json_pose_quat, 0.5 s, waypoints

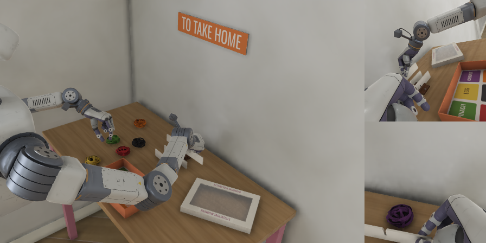R 754 -28 64, 10 49 -86, 98 -19 1, 0, tips 15 38 124, 17 52 125, 6 44 66, -10 41 59, -21 40 53. L 479 182 133, -4 -43 -90, -63 72 -31, 9, tips 15 -29 125, 15 -64 125, 6 -43 75, -10 -41 66, -22 -39 59. Base. Camera -101 -854 905, 60 61 -51, 73 -69 3
{"right": {"position": [0.754, -0.028, 0.064], "rotation": [0.162, -0.743, -0.616, -0.205], "gripper": 0.000, "thumb": [0.015, 0.038, 0.124], "index": [0.017, 0.052, 0.125], "middle": [0.006, 0.044, 0.066], "ring": [-0.010, 0.041, 0.059], "little": [-0.021, 0.040, 0.053]}, "left": {"position": [0.479, 0.182, 0.133], "rotation": [0.091, 0.320, -0.922, 0.200], "gripper": 0.009, "thumb": [0.015, -0.029, 0.125], "index": [0.015, -0.064, 0.125], "middle": [0.006, -0.043, 0.075], "ring": [-0.010, -0.041, 0.066], "little": [-0.022, -0.039, 0.059]}, "base": [0.000, 0.000, 0.000]}

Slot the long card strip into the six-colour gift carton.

{"right": {"position": [0.670, -0.028, 0.093], "rotation": [0.163, -0.743, -0.616, -0.207], "thumb": [0.015, 0.044, 0.122], "index": [0.017, 0.046, 0.123], "middle": [0.006, 0.045, 0.065], "ring": [-0.010, 0.043, 0.057]}, "left": {"position": [0.478, 0.182, 0.133], "middle": [0.006, -0.044, 0.075], "ring": [-0.010, -0.040, 0.065], "little": [-0.021, -0.039, 0.060]}, "base": [0.000, -0.001, 0.000]}
